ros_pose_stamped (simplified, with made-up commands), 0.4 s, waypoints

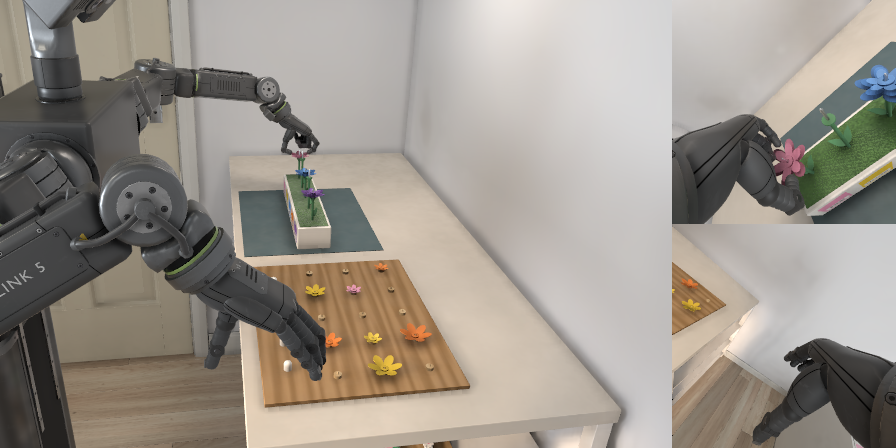R 360 -439 287, 0 0 -100, 100 0 0, 81, tips 13 -10 103, 18 89 104, 3 90 105, -11 90 102, -24 88 86. L 430 664 126, 0 0 -100, -99 -11 0, 26, tips 13 -13 91, 13 -66 91, 5 -36 62, -8 -33 55, -18 -33 49. Base. Camera 376 -924 661, 9 90 -42, 100 -8 4
right_pose: {position: {x: 0.3601, y: -0.4390, z: 0.2865}, orientation: {x: -0.707, y: -0.707, z: 0.001, w: 0.001}}
right_gripper: {position: 0.0806}
right_thumb: {thumb_x: 0.0125, thumb_y: -0.0103, thumb_z: 0.1033}
right_index: {index_x: 0.0178, index_y: 0.0890, index_z: 0.1043}
right_middle: {middle_x: 0.0033, middle_y: 0.0896, middle_z: 0.1053}
right_ring: {ring_x: -0.0106, ring_y: 0.0899, ring_z: 0.1022}
right_little: {little_x: -0.0237, little_y: 0.0878, little_z: 0.0858}
left_pose: {position: {x: 0.4301, y: 0.6640, z: 0.1258}, orientation: {x: -0.745, y: 0.667, z: 0.002, w: 0.000}}
left_gripper: {position: 0.0258}
left_thumb: {thumb_x: 0.0131, thumb_y: -0.0127, thumb_z: 0.0908}
left_index: {index_x: 0.0133, index_y: -0.0660, index_z: 0.0912}
left_middle: {middle_x: 0.0052, middle_y: -0.0364, middle_z: 0.0623}
left_ring: {ring_x: -0.0080, ring_y: -0.0333, ring_z: 0.0553}
left_little: {little_x: -0.0181, little_y: -0.0332, little_z: 0.0494}
base: {forward: 0.0000, left: 0.0000, turn_left: 0.000}

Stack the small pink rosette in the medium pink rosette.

right_pose: {position: {x: 0.3601, y: -0.4392, z: 0.2865}, orientation: {x: -0.707, y: -0.707, z: 0.000, w: 0.001}}
left_pose: {position: {x: 0.4322, y: 0.6556, z: 0.1543}, orientation: {x: -0.745, y: 0.667, z: 0.002, w: 0.000}}
left_thumb: {thumb_x: 0.0131, thumb_y: -0.0132, thumb_z: 0.0909}
left_index: {index_x: 0.0131, index_y: -0.0661, index_z: 0.0911}
left_middle: {middle_x: 0.0052, middle_y: -0.0364, middle_z: 0.0624}
left_ring: {ring_x: -0.0080, ring_y: -0.0333, ring_z: 0.0554}
left_little: {little_x: -0.0181, little_y: -0.0332, little_z: 0.0497}
